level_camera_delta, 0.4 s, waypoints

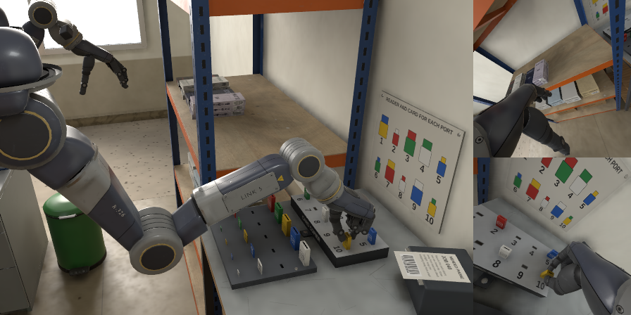R 229 534 701, 4 100 2, 98 -5 19, 2, tips 15 33 124, 17 56 126, 6 45 63, -10 43 56, -22 42 51. L -377 324 1111, 0 100 0, -85 0 -52, 96, tips 15 12 123, 21 -106 124, 4 -106 125, -13 -107 122, -28 -104 102. Base. Camera 583, -1 44 90, 100 2 0

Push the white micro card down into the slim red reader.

R500488500500500500508t500495500i499508500m500499506r500498505l500498504 L500501500 B500500500
